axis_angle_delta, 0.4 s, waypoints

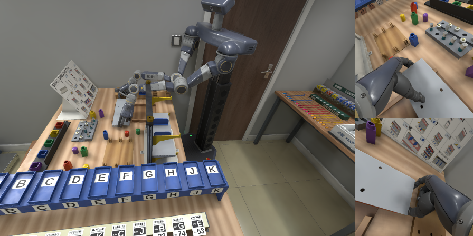R 606 -268 825, 1 5 -100, 92 -39 -1, 29, tips 10 12 124, 22 83 126, 6 29 77, -10 40 66, -22 40 59. L 682 20 840, 17 -34 -93, -47 -85 23, 96, tips 15 7 124, 24 -106 123, 6 -104 125, -10 -40 65, -21 -39 60. Base. Camera 804 994 1610, -39 -69 -61, -90 42 10

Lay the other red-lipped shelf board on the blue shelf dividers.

right position: 0.2 0.4 3.6; rotation: 0.68 -0.23 0.70 0.5; gripper: 3.0; thumb: 0.5 -0.1 0.0; index: 0.2 0.0 0.0; middle: 0.0 0.1 -0.1; ring: 0.0 0.0 -0.1; little: 0.1 0.0 -0.1
left position: -0.2 -0.8 3.5; rotation: -0.71 0.07 -0.70 0.8; gripper: 7.9; thumb: 0.0 0.0 0.0; index: 0.0 1.8 0.4; middle: 0.0 1.0 0.1; ring: 0.0 0.0 0.0; little: 0.0 0.0 0.0
base: 0.0 0.0 0.0
